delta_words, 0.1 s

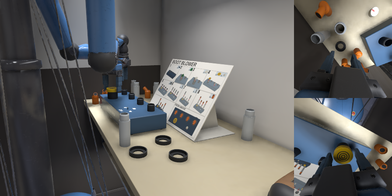R -174 209 1053, 0 100 0, -86 0 51, 72. L -144 194 1294, 0 100 0, -27 0 -96, 54. Base. Camera 330, 0 24 97, 100 -1 0

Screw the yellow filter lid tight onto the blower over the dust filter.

R right 0 ccw 21 close 19 L right 0 B500500500
